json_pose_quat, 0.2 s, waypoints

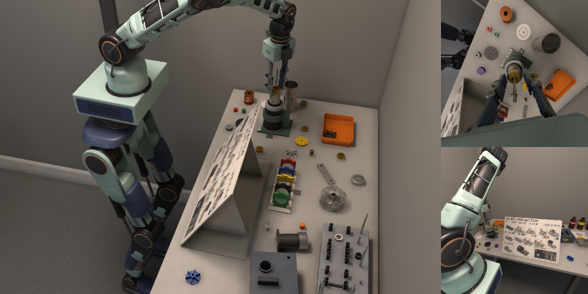R 475 240 184, 0 1 -100, 62 78 1, 43. Base. Camera 697 -1123 1109, -22 71 -66, 95 30 0
{"arm": {"position": [0.475, 0.240, 0.184], "rotation": [0.001, -0.331, -0.944, -0.005], "gripper": 0.043}, "base": [0.000, 0.000, 0.000]}

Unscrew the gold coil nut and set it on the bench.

{"arm": {"rotation": [0.001, -0.560, -0.828, -0.006]}}
